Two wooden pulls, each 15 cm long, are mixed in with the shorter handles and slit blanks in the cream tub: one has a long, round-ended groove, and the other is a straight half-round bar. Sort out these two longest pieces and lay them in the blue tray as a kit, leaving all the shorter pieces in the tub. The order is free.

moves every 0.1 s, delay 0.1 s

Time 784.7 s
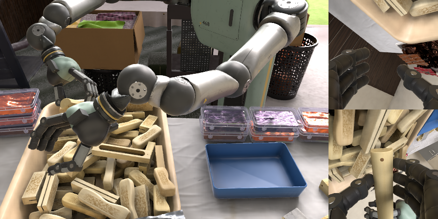C535 R446611416556557440582449527024t500479644i523521646m500520646r477520646e451563531 L442603358420556479548541422040t500530645i523472647m500472647r477472646e546599426

R539487500497501481500 L551476496501510514500
R537488500497501482500 L548479502503509513500
R530490500497500485500 L539482504504507510500
R522493500498500489500 L529486505504505506500e528495482
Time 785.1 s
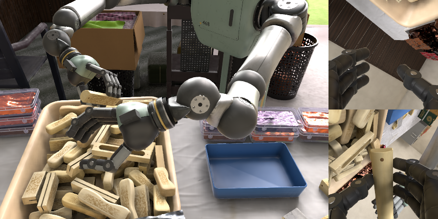C535 R462605415568538437565430528024t500479644i523521646m500520646r477520646e446572538 L463593355408538491528548417040t500530645i523472647m500472647r477472646e556602421

R518493500498500491500 L524489506505505503500e542493477
R519494500498499491500 L526492507506505502500e545493478
R525492500498499489500 L532490511508506502500e552491479
R532490499498499486500 L538488516511508502500e556486480
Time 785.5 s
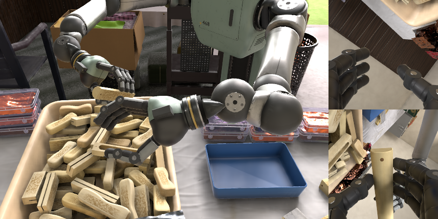C535 R471602414573525436554421530024t500479644i523521646m500520646r477520646e445579539 L475588357405532500519555419040t500530645i523472647m500472647r477472646e571601413

R536489499498499483500 L542488520514510500500e555478484
R538489499498498482500 L542489522515511498500e549473489
R538489499497498482500 L538491523516510497500e542471491
R539489499497498481500 L535492524517510496500e535471494
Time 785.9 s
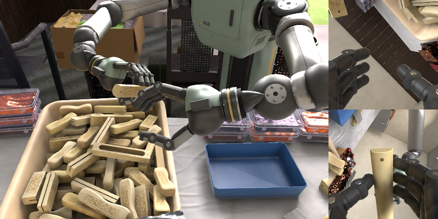C535 R486597413577506437534412533024t500479644i523521646m500520646r477520646e446591539 L492584365407531518509569428040t500530645i523472647m500472647r477472646e594594406

R537489499497498482500r500494499 L533494524516510495500e528472497
R534489499498497484500 L531494524515510495500e523473499
R530490499498497486500 L529495526516510495500e520476500
R526492500498498488500 L526496528516510495500e515481500
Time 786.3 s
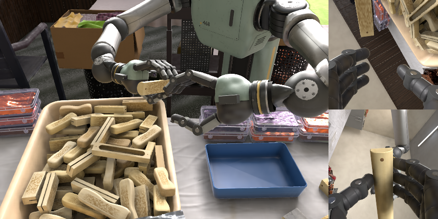C535 R502592412578484440509407536024t500479644i523521646m500520646r477520646e452605537 L507581375413531538506584446040t500530645i523472647m500472647r477472646e609583405

R521494500498499491500 L517498529514508495500e513490502
R517495500498498493500 L505501530511507496500e508498501
R511496501499499495500 L499503523507505498500e504502500
R505498501 L498501512e500503500
